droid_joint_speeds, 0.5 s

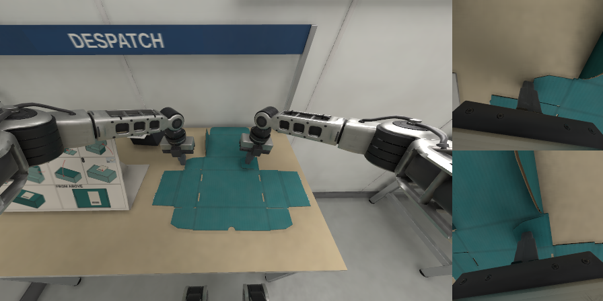R joints 74 26 -92 72 86 -69 48, 517 -102 841, 1 18 -98, -4 -98 -18, 0. L joints 82 26 -107 69 89 -70 44, 525 166 832, 0 3 -100, -2 -100 -3, 0. Torso joints 436. Base. Head -1 46. Camera 118 -2 1311, 70 -2 -71, -3 -100 0

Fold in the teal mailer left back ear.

[-0.01, 0.00, 0.00, -0.01, 0.00, 0.01, -0.01, 1.00, 0.00, 0.21, 0.22, 0.13, 0.26, 0.09, -0.19, 1.00, 0.004, 0.000, 0.000, 0.000, 0.00, 0.00]
